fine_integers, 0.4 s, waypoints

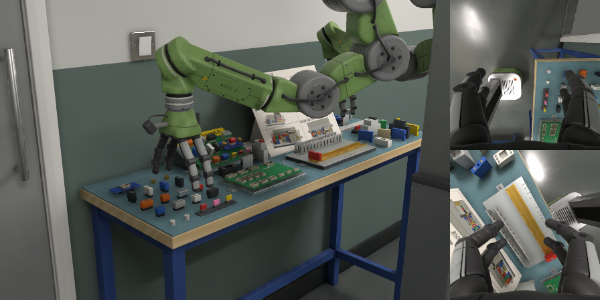R 412 -295 163, -11 -19 -98, -86 51 0, 69, tips 18 -43 146, 18 42 146, -18 42 146, -18 -42 146. L 279 518 164, 0 0 -100, 100 -4 0, 126, tips 18 74 147, 18 -74 147, -18 -74 147, -18 74 147. Base. Camera -558 1181 545, 69 -66 -29, -69 -72 -1
41221,-29489,16280,14657,-25593,1630,6860,1842,-4277,14642,1842,4183,14638,-1842,4183,14638,-1842,-4186,14638,27886,51799,16361,22699,21713,34,12610,1842,7400,14657,1842,-7408,14653,-1842,-7408,14653,-1842,7408,14653,0,0,0

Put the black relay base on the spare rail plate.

44048,-19219,16210,20189,-20941,3047,6901,1842,-4255,14641,1842,4218,14640,-1842,4218,14640,-1842,-4219,14640,27943,51793,16341,22692,21710,33,12610,1842,7402,14657,1842,-7410,14653,-1842,-7410,14653,-1842,7409,14653,-1,-2,1
